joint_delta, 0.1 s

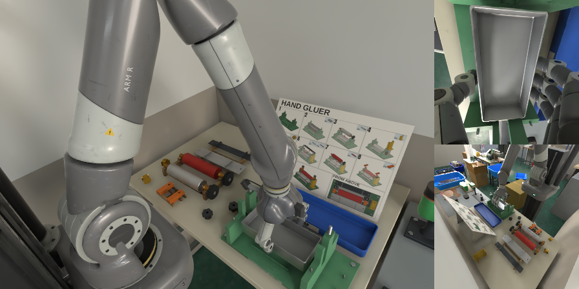R joints 0 19 -23 141 33 20 -66, 406 -118 929, 13 1 -99, 99 6 13, 87, tips 0 -57 176, 30 53 178, 0 53 178, -30 53 178. Torso joints 816. Base. Camera 21 -365 1518, 53 64 -55, 72 -68 -10

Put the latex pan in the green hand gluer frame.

R538519540501545473467485t500529496i500484499m500484499r500484499 B500500500
